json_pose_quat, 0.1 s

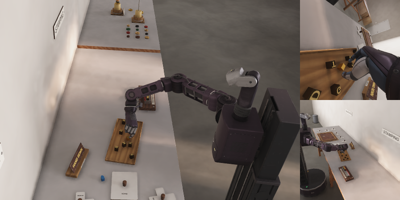R 528 -187 826, 29 20 -94, -52 85 2, 21, tips 13 16 105, 13 63 105, 6 37 62, -8 34 55, -18 33 50. Base. Camera 427 1104 1983, 1 -81 -58, -99 -7 9
{"arm": {"position": [0.528, -0.187, 0.826], "rotation": [0.168, -0.265, 0.948, 0.057], "gripper": 0.021, "thumb": [0.013, 0.016, 0.105], "index": [0.013, 0.063, 0.105], "middle": [0.006, 0.037, 0.062], "ring": [-0.008, 0.034, 0.055], "little": [-0.018, 0.033, 0.050]}, "base": [0.000, 0.000, 0.000]}

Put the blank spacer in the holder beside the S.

{"arm": {"position": [0.528, -0.186, 0.820], "gripper": 0.017, "thumb": [0.013, 0.021, 0.105], "index": [0.013, 0.058, 0.105], "ring": [-0.008, 0.033, 0.055]}}
